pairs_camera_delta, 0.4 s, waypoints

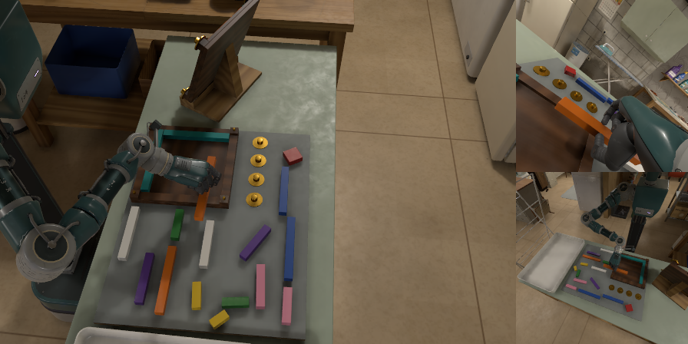R -137 40 1291, 29 58 76, 96 -11 -27, 9, tips 19 30 107, 18 62 108, 6 45 62, -10 41 56, -22 42 51. Base. Camera 1144, -1 -59 -81

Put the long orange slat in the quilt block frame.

position x=+18 y=-60 z=+56 rotation rx=+0.1 ry=+0.3 rz=-0.3 grip=-9 thumb thumb_x=+0 thumb_y=+8 thumb_z=-5 index index_x=+2 index_y=-10 index_z=-5 middle middle_x=+0 middle_y=+0 middle_z=+0 ring ring_x=+0 ring_y=+1 ring_z=-1 little little_x=+0 little_y=+0 little_z=+0 | base forward=+0 left=+0 turn_left=+0.0
